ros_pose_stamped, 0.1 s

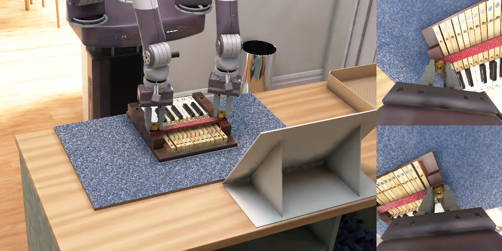R 465 -115 949, 0 0 -100, -20 -98 0, 26. L 466 109 948, -1 0 -100, -55 -83 0, 25. Base. Camera 1899 -732 1919, -76 39 -53, 42 91 6
right_pose: {position: {x: 0.4652, y: -0.1147, z: 0.9489}, orientation: {x: 0.995, y: -0.099, z: 0.001, w: 0.002}}
right_gripper: {position: 0.0259}
left_pose: {position: {x: 0.4658, y: 0.1089, z: 0.9479}, orientation: {x: -0.958, y: 0.288, z: 0.003, w: 0.001}}
left_gripper: {position: 0.0252}
base: {forward: 0.0000, left: 0.0000, turn_left: 0.000}

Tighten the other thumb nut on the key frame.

right_pose: {position: {x: 0.4653, y: -0.1146, z: 0.9488}, orientation: {x: 0.983, y: -0.185, z: 0.000, w: 0.002}}
right_gripper: {position: 0.0002}
left_pose: {position: {x: 0.4667, y: 0.1089, z: 0.9480}, orientation: {x: -0.929, y: 0.371, z: -0.001, w: 0.002}}
left_gripper: {position: 0.0002}
base: {forward: -0.0001, left: 0.0000, turn_left: 0.000}
